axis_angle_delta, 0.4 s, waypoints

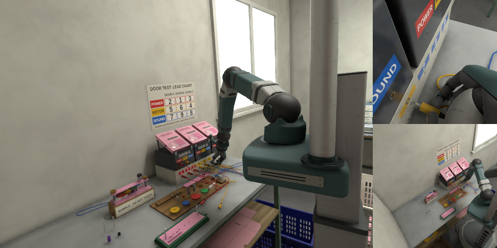R 525 -330 26, 54 32 -78, -19 -85 -49, 1, tips 17 35 107, 19 56 109, 6 46 62. Camera -76 733 527, 58 -79 -18, -81 -57 -10

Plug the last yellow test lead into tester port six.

position: 0.3 0.1 0.3; rotation: -0.27 -0.77 -0.58 4.1; gripper: 0.0; thumb: 0.1 0.4 -0.2; index: 0.1 -0.5 -0.2; middle: 0.0 -0.1 0.3
